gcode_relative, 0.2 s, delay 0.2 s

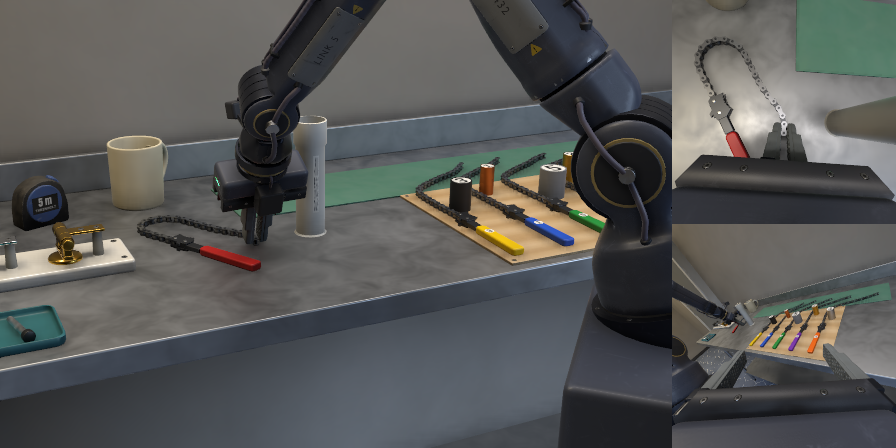R 423 -31 1022, 12 96 -26, 92 -21 -33, 110. L 177 676 869, 37 27 -89, 67 -74 5, 8. Camera -917 165 1323, 88 32 -34, 34 -94 1

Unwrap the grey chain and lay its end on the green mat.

T2 G91 G1 X2.7 Y3.2 Z3.5 A-0.9 B-0.6 C-0.8 S0.0
